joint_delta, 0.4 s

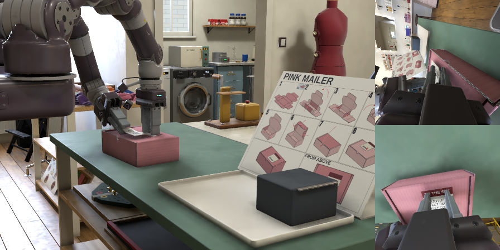R joints -42 61 21 49 0 49 35, 457 165 84, 0 0 -100, 12 -99 0, 36. L joints 34 32 80 46 -125 -74 -70, 379 188 94, 10 -88 -46, -4 46 -89, 14. Torso joints 847. Base. Camera -152 -1120 357, 49 85 -18, 87 -50 0

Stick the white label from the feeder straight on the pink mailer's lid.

R500508497495500505500501 L511487495507487489507501 B500500500
